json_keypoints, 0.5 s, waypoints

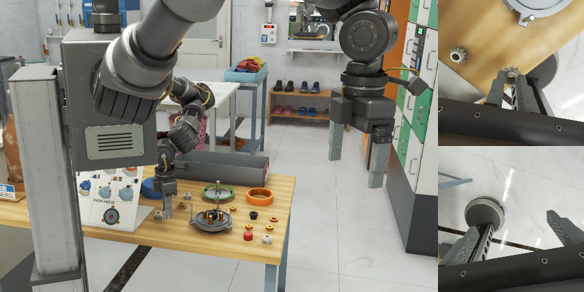R 415 -478 506, 0 0 -100, 0 -100 0, 110. L 204 237 89, 0 -1 -100, 9 -100 1, 20. Base. Camera 30 -1045 765, 25 91 -33, 96 -26 1
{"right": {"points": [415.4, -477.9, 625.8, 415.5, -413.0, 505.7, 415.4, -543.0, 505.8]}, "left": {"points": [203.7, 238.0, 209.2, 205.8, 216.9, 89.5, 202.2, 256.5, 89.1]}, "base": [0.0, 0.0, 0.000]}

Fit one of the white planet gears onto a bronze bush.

{"right": {"points": [415.8, -478.1, 625.3, 415.8, -413.1, 505.4, 415.7, -543.1, 505.3]}, "left": {"points": [306.9, 253.0, 262.7, 308.8, 243.7, 142.7, 304.6, 263.3, 142.8]}, "base": [-0.1, 0.0, 0.000]}
